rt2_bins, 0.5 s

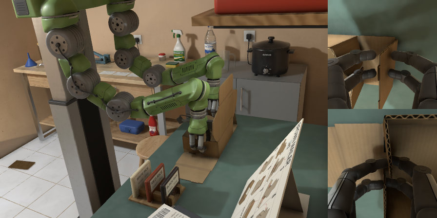R 550 -98 30, 1 1 -100, 0 100 1, 0, tips 18 4 136, 18 18 147, -18 10 131, -18 -5 125. L 516 175 43, 0 -11 -99, 3 99 -11, 22, tips 18 20 131, 18 -17 131, -18 -18 131, -18 18 131. Base. Camera 911 -1050 672, -43 81 -41, 90 43 -9

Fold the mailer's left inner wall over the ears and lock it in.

0 128 128 128 128 128 128 255 128 128 128 128 128 128 128 128 128 128 128 128 128 148 117 149 127 128 229 128 128 128 128 134 128 128 134 128 128 130 128 128 128 128
